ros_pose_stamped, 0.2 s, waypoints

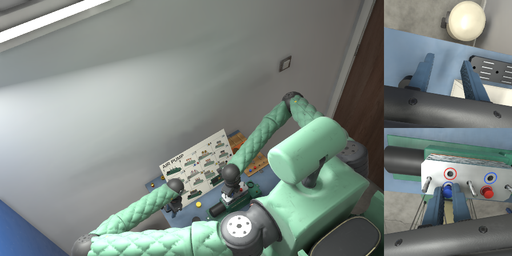R 431 26 135, 0 0 -100, 34 -94 0, 13. L 535 339 124, 0 27 -96, 100 0 0, 42. Base. Camera -205 496 1636, 58 -28 -76, -53 -84 -10
right_pose: {position: {x: 0.4313, y: 0.0257, z: 0.1354}, orientation: {x: 0.985, y: 0.173, z: 0.000, w: 0.002}}
right_gripper: {position: 0.0134}
left_pose: {position: {x: 0.5353, y: 0.3387, z: 0.1239}, orientation: {x: -0.701, y: -0.700, z: -0.099, w: 0.096}}
left_gripper: {position: 0.0416}
base: {forward: 0.0000, left: 0.0000, turn_left: 0.000}

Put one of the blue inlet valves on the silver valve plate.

right_pose: {position: {x: 0.4314, y: 0.0266, z: 0.1302}, orientation: {x: 0.985, y: 0.173, z: 0.000, w: 0.003}}
right_gripper: {position: 0.0096}
left_pose: {position: {x: 0.5353, y: 0.3385, z: 0.1240}, orientation: {x: -0.701, y: -0.700, z: -0.099, w: 0.096}}
base: {forward: 0.0000, left: -0.0001, turn_left: 0.000}
